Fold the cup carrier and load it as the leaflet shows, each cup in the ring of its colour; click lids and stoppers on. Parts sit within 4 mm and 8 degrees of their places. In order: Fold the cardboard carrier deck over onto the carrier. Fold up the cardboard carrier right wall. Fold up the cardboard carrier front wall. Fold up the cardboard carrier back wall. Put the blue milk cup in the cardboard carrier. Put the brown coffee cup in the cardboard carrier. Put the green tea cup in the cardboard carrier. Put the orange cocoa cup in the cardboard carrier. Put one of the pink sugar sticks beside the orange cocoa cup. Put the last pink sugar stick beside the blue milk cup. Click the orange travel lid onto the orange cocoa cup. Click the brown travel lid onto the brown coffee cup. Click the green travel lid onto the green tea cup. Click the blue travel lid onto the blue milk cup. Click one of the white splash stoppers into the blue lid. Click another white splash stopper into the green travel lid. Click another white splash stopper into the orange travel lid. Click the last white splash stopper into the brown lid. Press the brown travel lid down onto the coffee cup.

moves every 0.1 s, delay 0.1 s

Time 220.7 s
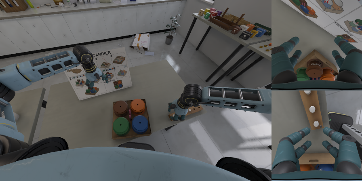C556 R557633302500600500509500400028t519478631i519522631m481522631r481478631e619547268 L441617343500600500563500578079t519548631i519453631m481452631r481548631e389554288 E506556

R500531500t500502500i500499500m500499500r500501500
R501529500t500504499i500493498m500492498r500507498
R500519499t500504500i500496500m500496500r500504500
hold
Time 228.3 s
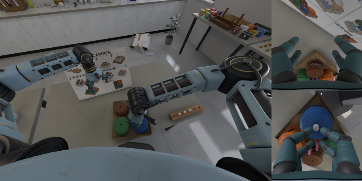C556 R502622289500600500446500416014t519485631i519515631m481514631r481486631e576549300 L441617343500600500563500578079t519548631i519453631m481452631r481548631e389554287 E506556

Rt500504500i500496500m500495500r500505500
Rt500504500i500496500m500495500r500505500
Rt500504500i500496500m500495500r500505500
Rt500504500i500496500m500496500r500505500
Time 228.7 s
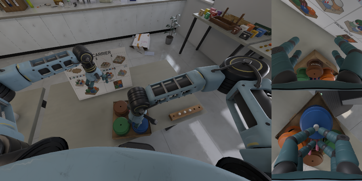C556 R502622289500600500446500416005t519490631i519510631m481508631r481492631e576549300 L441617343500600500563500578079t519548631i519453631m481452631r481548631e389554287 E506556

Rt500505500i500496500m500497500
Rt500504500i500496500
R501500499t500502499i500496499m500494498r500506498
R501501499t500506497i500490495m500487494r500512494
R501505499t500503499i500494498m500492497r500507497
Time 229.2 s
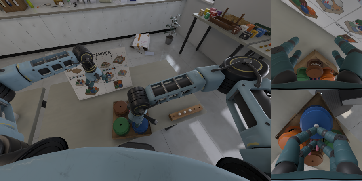C556 R502622289500600500446500416000t519494631i519507631m481507632r481494632e576549300 L441617343500600500563500578079t519548631i519453631m481452631r481548631e389554287 E506556

R501508499t500503499i500495498r500507497
R501511499m500493497
R501513498t500504498i500493496m500490495r500510495
Ri500492496m500489495
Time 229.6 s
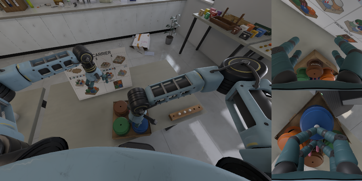C556 R502623290501600500446500416000t519495630i519507631m481506632r481494632e576550300 L441617344500600500563500578079t519548631i519453631m481452631r481548631e389554288 E506556

Rt500505499i500490496m500488495r500512495
Rt500506499i500488496m500486494r500513494
R501511498t500507498i500487495m500485493r500515493
Ri500486494m500484492r500516492
Rt500508497i500485493m500483491r500517491
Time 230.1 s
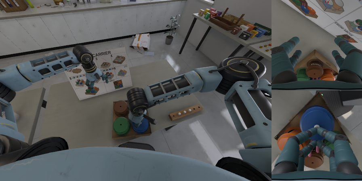C556 R502623290502600500447501415000t519495629i519507631m481505632r481494632e575550301 L441617344500600500563500578079t519548631i519453631m481452631r481548631e389554288 E506556

R501507498t500506498i500487494m500486493r500514493
R501499498t500497501i500498498m500498497r500502497
R501495498t500487502i500510500m500512499r500489499
R501492499t500484502i500515501m500516500r500484500
R501487499t500487501i500514501m500514500
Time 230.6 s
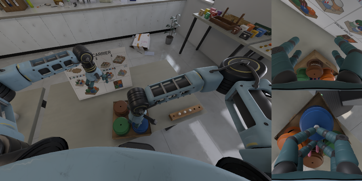C556 R503623289501600499446500416007t519487631i519511630m481510631r481490631e576550300 L441617343500600500563500578079t519548631i519453631m481452631r481548631e389554287 E506556

R501480498r500491500
R509481500501499500500
R525488505500496500500
R543498511500493500500m500501500
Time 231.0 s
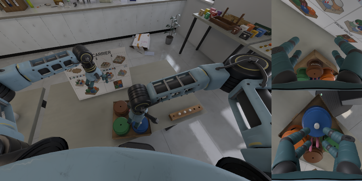C556 R504617290500600500447500415028t519478631i519522631m481521631r481479631e577547300 L441617343500600500563500578079t519548631i519453631m481452631r481548631e389554287 E506556

R557504514500491500500e557495476
R565507515500490500500e561494469 Le501498502
R567508515500489500500
R567509515500489500500
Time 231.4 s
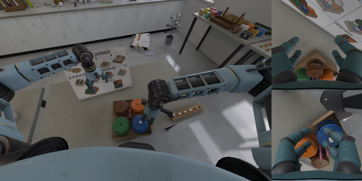C556 R522617294500600500456500410028t519478631i519522631m481522631r481478631e593545293 L441616343500600500563500578079t519548631i519453631m481452631r481548631e389553287 E506556

R568511515500489499500
R568512516500489499500
R568513516500489499500
R566515516500489499500
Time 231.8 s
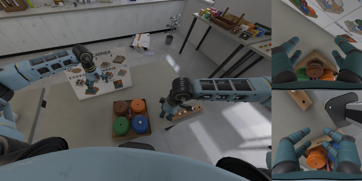C556 R544621300499600500467499406028t519478631i519522631m481522631r481478631e612545278 L441616343500600500563500578079t519548631i519453631m481452631r481548631e389553288 E506556

R563518515501489499500e526504459
R554522513501490499500e516503470
R539526509501492499500
R523524505500495499500
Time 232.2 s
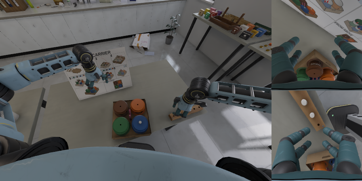C556 R563628305499600500479500402028t519478631i519522631m481522631r481478631e621547264 L441617344500600500563500578079t519548631i519453631m481452631r481548631e389553288 E506556

R511516502500497499500
hold
hold
hold
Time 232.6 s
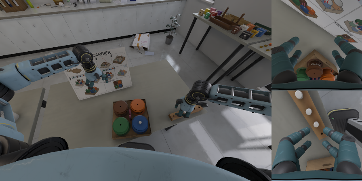C556 R567633306500600500483500402028t519478631i519522631m481522631r481478631e622549262 L441617343500600500563500578079t519548631i519453631m481452631r481548631e389553288 E506556

hold
hold
R499500499
R498500499
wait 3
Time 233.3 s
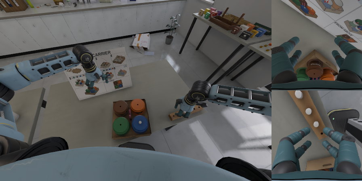C556 R567633306500600500483500402028t519478631i519522631m481522631r481478631e622549262 L441617344500600500563500578079t519548631i519453631m481452631r481548631e389553288 E506556

R500512500
R500523500t500506500i500494500m500494500r500506500
R500530500t500502499i500498499m500498499r500502499
R500527500t500506498i500491498m500492498r500508498
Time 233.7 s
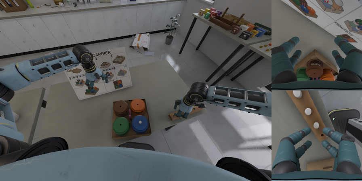C556 R567638307500600500483500402023t519481631i519520631m481520631r481480631e622550263 L441617344500600500563500578079t519548631i519453631m481452631r481548631e389553288 E506556

R500518499t500505500i500496500m500496500r500504500
R500509499t500503501
Rt500503501i500498501m500498501r500502501
Rt500503501i500497501m500497501r500503501
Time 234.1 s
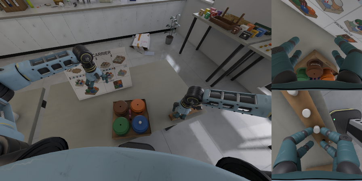C556 R567643307500600500482500402014t519485631i519515631m481515631r481485631e620552265 L441617343500600500563500578079t519548631i519453631m481452631r481548631e389553288 E506556

Rt500502499i500497499m500497499r500502499
Rt500507497i500491496m500491496r500509496
Rt500511495i500484493m500486493r500514493
Rt500511495i500483492m500486493r500514493
Rt500511496m500490496r500510496
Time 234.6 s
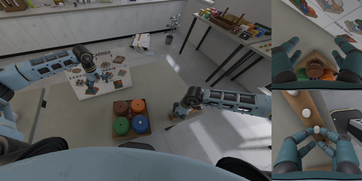C556 R567644307500600500482500402010t519487630i519513630m481507628r481493628e620552265 L441617343500600500563500578079t519548631i519453631m481452631r481548631e389553288 E506556

hold
R500494499
R500485499
R496475498
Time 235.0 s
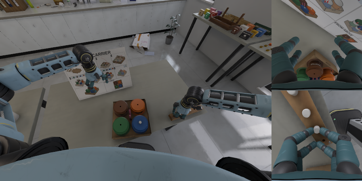C556 R567643307500600500482500402009t519488630i519513630m481506628r481494628e620552265 L441617343500600500563500578079t519548631i519453631m481452631r481548631e389553288 E506556

R488467496
R474465493
R459466490e489488522
R447470487e481489533
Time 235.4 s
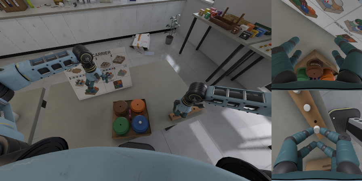C556 R564634306500600500482500402009t519488630i519513630m481506628r481494628e621550264 L441617344500600500563500578079t519548631i519453631m481452631r481548631e389553288 E506556

R441473485e474490540
R438476485e468493543
R437478484e463493544
R437479484
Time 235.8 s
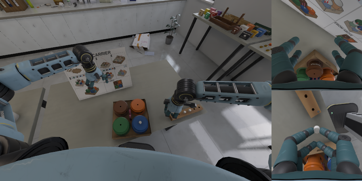C556 R545624302501600500482500402009t519488630i519513630m481506628r481494628e614546276 L441617344500600500563500578079t519548631i519453631m481452631r481548631e389553288 E506556

R436480483
R435483483
R435485483
R435487484
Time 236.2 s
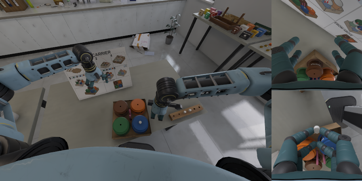C556 R524618296501600500482500402009t519488630i519513630m481506628r481494628e598544290 L441616343500600500563500578079t519548631i519453631m481452631r481548631e389553288 E506556

R434489484
R434491483
R433494483e433501515
R434496483
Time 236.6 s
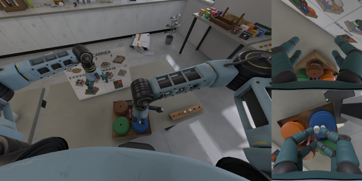C556 R503614291501600500483500402009t519488630i519513630m481506628r481494628e577544300 L441617343500600500563500578079t519548631i519453631m481452631r481548631e389553287 E506556

R436498484
R445503486
R457510489
R472513493
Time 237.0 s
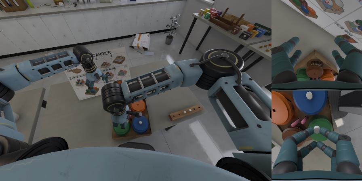C556 R482614286501600500483500402009t519488630i519513630m481506628r481494628e555546302 L441617343500600500563500578079t519548631i519453631m481452631r481548631e390553288 E506556

hold
hold
R500501499
hold
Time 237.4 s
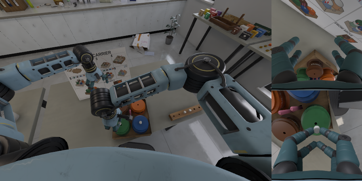C556 R475617284501600500483500402009t519488630i519513630m481506628r481494628e548548301 L441617343500600500563500578079t519548631i519453631m481452631r481548631e390553288 E506556

hold
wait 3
R502500499
hold
hold
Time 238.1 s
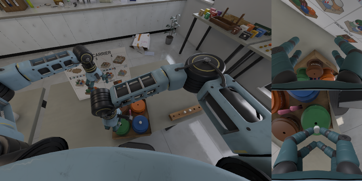C556 R475617284500600500482500402009t519488630i519513630m481506628r481494628e548548301 L441617343500600500563500578079t519548631i519453631m481452631r481548631e389553288 E506556

hold
R501506500
R501512501
R501516501
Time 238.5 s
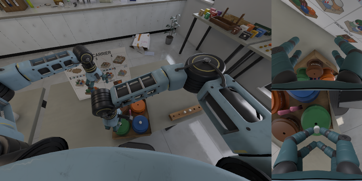C556 R475618285500600500482500402009t519488630i519513630m481506628r481494628e548548301 L441617343500600500563500578079t519548631i519453631m481452631r481548631e389553288 E506556

R502515501
R502512500
R501509499
R501506499
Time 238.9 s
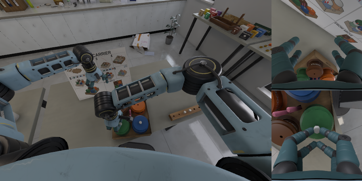C556 R475623285500600500483500402009t519488630i519513630m481506628r481494628e548551301 L441617343500600500563500578079t519548631i519453631m481452631r481548631e389553288 E506556

hold
hold
hold
R501502498
R501505498
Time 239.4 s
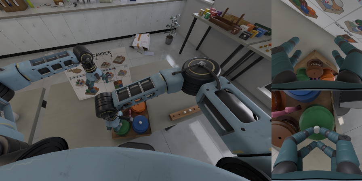C556 R475624285500600500482500402009t519488630i519513630m481506628r481494628e548551301 L441617343500600500563500578079t519548631i519453631m481452631r481548631e389553288 E506556

R501505498
Rt500508497i500487495m500493497r500507497
R501501499t500503499i500496498m500498499r500502499
Rt500499500i500501500m500501500r500499500
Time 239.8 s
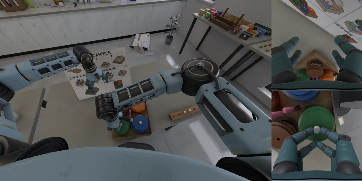C556 R475626285500600500482500402011t519487631i519514630m481506628r481493628e548552301 L441617343500600500563500578079t519548631i519453631m481452631r481548631e389553288 E506556

Rt500497500i500503500m500503500r500497500
Rt500495500i500504500m500505500r500495500
Rm500504500r500496500
Ri500502500m500506501r500495501
Rm500506502r500494502
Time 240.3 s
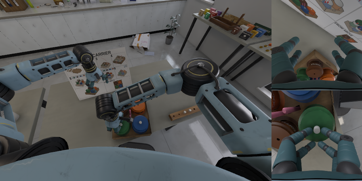C556 R475626285500600500482500402019t519483631i519518631m481511628r481489628e548552301 L441617343500600500563500578079t519548631i519453631m481452631r481548631e389553288 E506556

R501498499t500499500i500501500m500506502r500494502
R502492499m500505502r500495502
R502485498
R502486498r500498501
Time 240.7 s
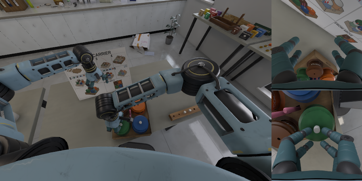C556 R475625285500600500482500402021t519482631i519518631m481517631r481483630e548552301 L441617343500600500563500578079t519548631i519453631m481452631r481548631e390553288 E506556

Rm500502500
Rr500499500
R501499499m500501500r500499500
Rt500504500i500496500m500496500r500505500
Rr500505500
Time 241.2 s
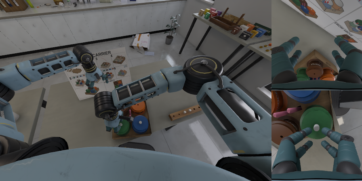C556 R475622285500600500482500402021t519482631i519519631m481519631r481482631e548550301 L441617343500600500563500578079t519548631i519453631m481452631r481548631e389553288 E506556

Rt500504500m500496500r500505500
Rt500504500i500496500m500496500r500505500
Rt500504500i500496500m500496500r500505500
Rt500504500m500496500r500505500
